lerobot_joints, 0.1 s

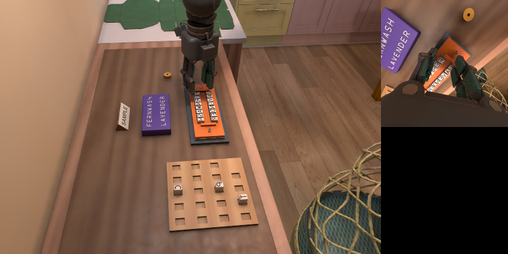R joints 115 30 59 106 -73 -68 -60, 714 -58 75, 0 0 -100, -81 -59 0, 44. Torso joints 527. Camera 630 606 555, 11 -71 -70, -99 -16 1
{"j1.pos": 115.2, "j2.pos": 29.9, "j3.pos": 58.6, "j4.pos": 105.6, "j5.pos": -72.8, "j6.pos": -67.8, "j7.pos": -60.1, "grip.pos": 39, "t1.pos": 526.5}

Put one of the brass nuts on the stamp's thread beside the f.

{"j1.pos": 113.5, "j2.pos": 34.3, "j3.pos": 59.8, "j4.pos": 103.2, "j5.pos": -74.2, "j6.pos": -70.4, "j7.pos": -85.3, "grip.pos": 35, "t1.pos": 528.0}
